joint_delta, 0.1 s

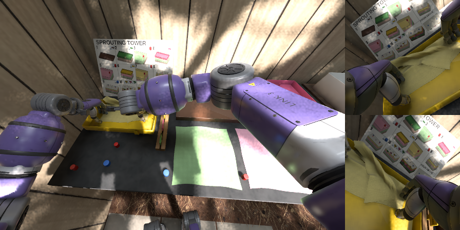R joints 106 8 -102 86 42 -83 104, 552 46 28, 0 0 -100, 96 -28 0, 34, tips 15 22 124, 21 71 126, 4 71 125, -13 72 122. L joints 56 35 -19 93 40 -71 2, 588 252 31, 1 0 -100, -96 28 0, 40, tips 15 -19 125, 21 -74 125, 4 -74 125, -13 -75 122. Torso joints 408. Base. Camera 168 -16 483, 61 -13 -78, -21 -98 0

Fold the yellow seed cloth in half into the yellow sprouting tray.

R498500499498498502500501t500500500i500500500m500499501r500500500 L499499500498499503499501t500500500m500500500r500501500 B500500500
